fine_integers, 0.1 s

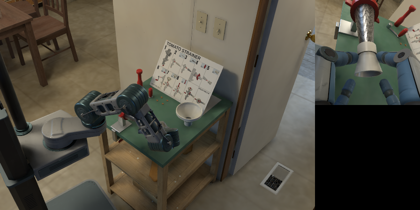R 459 -161 892, 16 81 -56, 93 -32 -20, 66, tips 0 -35 155, 35 0 159, 0 50 158, -50 0 158. Base. Camera -182 -1087 2031, 45 61 -66, 81 -59 0
45851,-16124,89171,-19363,-12355,-8425,6627,0,-3527,15544,3490,0,15947,0,5000,15759,-5010,0,15787,0,0,0

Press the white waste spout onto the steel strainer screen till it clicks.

45816,-16354,89161,-19365,-12357,-8438,8969,0,-6327,15844,4448,0,15925,0,4908,15759,-4918,0,15787,6,0,-15
